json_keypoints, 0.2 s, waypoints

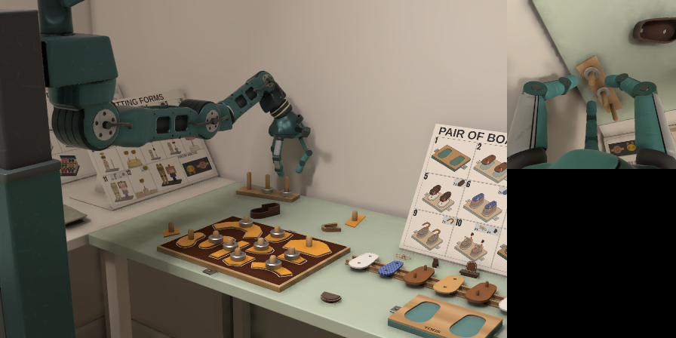R 724 -18 848, 0 0 -100, -65 76 0, 49, tips 0 -33 152, 28 16 152, -29 17 152. Base. Camera -736 -1102 1349, 74 61 -27, 63 -77 -1
{"arm": {"points": [723.9, -17.6, 968.1, 746.1, -43.7, 848.1, 701.3, 8.7, 848.2], "thumb": [0.0, -32.6, 151.9], "index": [28.2, 16.3, 152.0], "middle": [-28.6, 16.5, 152.2]}, "base": [0.0, 0.0, 0.000]}

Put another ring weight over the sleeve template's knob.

{"arm": {"points": [723.0, -16.4, 935.8, 743.8, -40.6, 816.0, 703.1, 7.1, 815.6], "thumb": [0.0, -30.6, 151.9], "index": [25.2, 14.8, 151.5], "middle": [-25.7, 15.0, 151.6]}, "base": [-0.1, 0.0, 0.000]}
